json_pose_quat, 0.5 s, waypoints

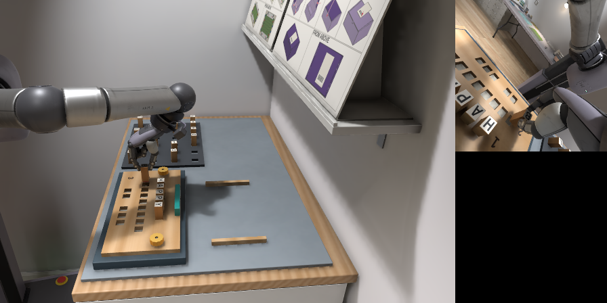R 422 -258 91, -1 0 -100, -98 18 1, 5, tips 12 26 104, 13 50 105, 6 37 53, -9 35 47. Base. Camera 389 -1061 552, 26 84 -47, 96 -28 3
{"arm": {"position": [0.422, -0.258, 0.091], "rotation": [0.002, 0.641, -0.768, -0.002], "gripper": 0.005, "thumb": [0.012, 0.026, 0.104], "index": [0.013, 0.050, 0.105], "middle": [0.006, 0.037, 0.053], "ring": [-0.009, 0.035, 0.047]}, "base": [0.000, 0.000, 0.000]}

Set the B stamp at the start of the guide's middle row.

{"arm": {"position": [0.423, -0.258, 0.090], "rotation": [0.002, 0.641, -0.767, 0.000], "gripper": 0.000, "thumb": [0.014, 0.039, 0.099], "index": [0.015, 0.038, 0.100], "middle": [0.006, 0.038, 0.053], "ring": [-0.009, 0.036, 0.047]}}
